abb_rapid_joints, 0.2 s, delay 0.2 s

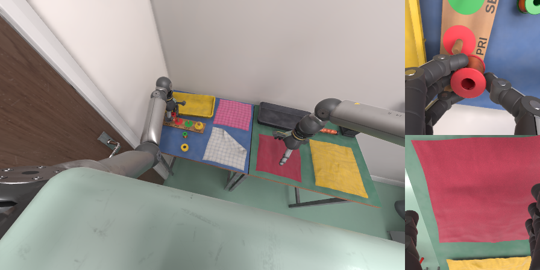R joints 88 51 -115 95 -64 -3 136, 513 -326 124, 0 1 -100, 100 -4 0, 126, tips 0 -75 145, 23 74 147, 0 74 147, -23 74 147. L joints 30 4 11 71 -13 -102 5, 626 321 104, 0 1 -100, -100 -7 0, 27, tips 0 19 144, 23 -14 145, 0 -26 148, -23 -13 145. Torso joints 865. Base. Camera 123 14 777, 51 11 -85, 22 -98 0
T_ROB_R: MoveAbsJ [88.3,50.9,-114.6,94.9,-63.8,-3.2,136.0], vmax, fine, tool0;
T_ROB_R: g_MoveTo 126.1;
T_ROB_R: Set_thumb [0.0,-75.3,145.1];
T_ROB_R: Set_index [23.0,73.6,146.7];
T_ROB_R: Set_middle [0.0,73.6,146.7];
T_ROB_R: Set_ring [-23.0,73.6,146.7];
T_ROB_L: MoveAbsJ [30.2,3.8,11.2,71.4,-12.9,-101.9,4.9], vmax, fine, tool0;
T_ROB_L: g_MoveTo 27.2;
T_ROB_L: Set_thumb [0.0,19.3,144.3];
T_ROB_L: Set_index [23.0,-13.9,144.8];
T_ROB_L: Set_middle [0.0,-25.6,147.7];
T_ROB_L: Set_ring [-23.0,-12.9,144.6];
Set_torso [865.4];
Set_base [0.0,0.0,0.0];

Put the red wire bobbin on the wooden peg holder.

T_ROB_R: MoveAbsJ [88.3,51.0,-114.6,95.2,-63.8,-3.3,136.1], vmax, fine, tool0;
T_ROB_L: MoveAbsJ [33.9,3.5,9.3,66.2,-12.9,-99.8,4.6], vmax, fine, tool0;
T_ROB_L: g_MoveTo 12.2;
T_ROB_L: Set_thumb [0.0,6.3,139.5];
T_ROB_L: Set_index [23.0,-12.6,144.7];
T_ROB_L: Set_middle [0.0,-6.6,141.7];
T_ROB_L: Set_ring [-23.0,-11.8,143.6];
